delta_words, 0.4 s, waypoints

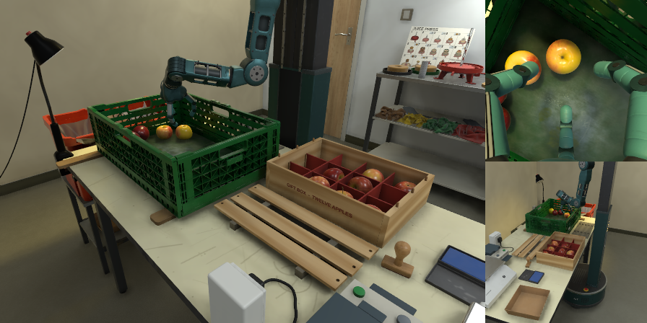R -252 396 1182, 7 94 33, 71 19 -68, 77, tips 0 -47 152, 40 23 152, -40 23 152. Base. Camera 532, 0 45 89, 100 0 0

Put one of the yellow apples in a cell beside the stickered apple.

R down 11 away 7 tipaway 0 close 7t500504500i495497500m505497500 B500500500
